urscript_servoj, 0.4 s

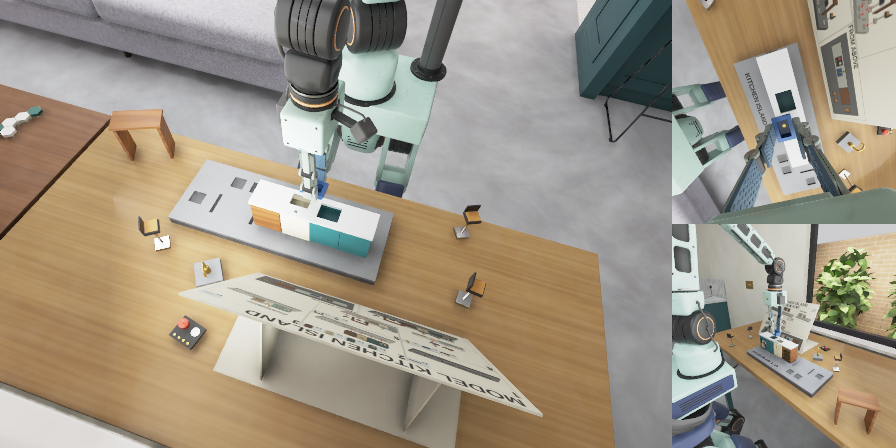R joints -32 3 -35 124 3 55 -92, 380 -7 176, -1 1 -100, 100 -4 -1, 31. Torso joints 340. Base. Camera 760 115 679, -52 -10 -85, -29 96 6
servoj([-0.5653, 0.0465, -0.6101, 2.1564, 0.0497, 0.9553, -1.6049])
rq_move(198)
set_torso([0.340])
set_base([0.000, 0.000, 0.0000])

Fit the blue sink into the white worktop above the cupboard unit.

servoj([-0.6077, 0.1152, -0.7463, 2.1685, 0.1080, 0.8949, -1.7599])
rq_move(206)
